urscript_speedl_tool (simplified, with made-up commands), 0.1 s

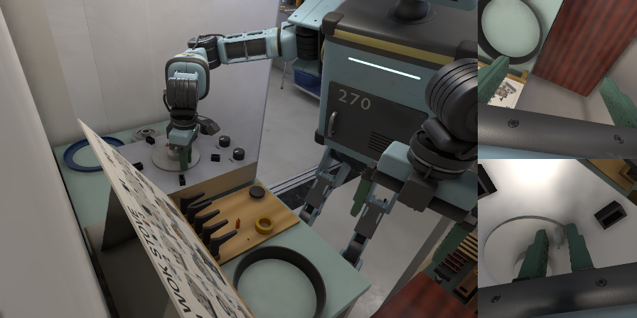R -111 517 676, 0 100 0, -17 0 -99, 23. L 258 327 296, 0 100 0, 75 0 -66, 110. Base. Camera 1426, 4 59 81, 100 -8 0

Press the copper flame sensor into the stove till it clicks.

right: speedl(in_tool([0.001, 0.001, -0.130, 0.00, 0.00, 0.00]), a=5)
right: rq_move(201)
left: speedl(in_tool([0.000, 0.000, 0.000, 0.00, 0.00, 0.00]), a=5)
left: rq_move(0)
set_base([0.000, 0.000, 0.00])
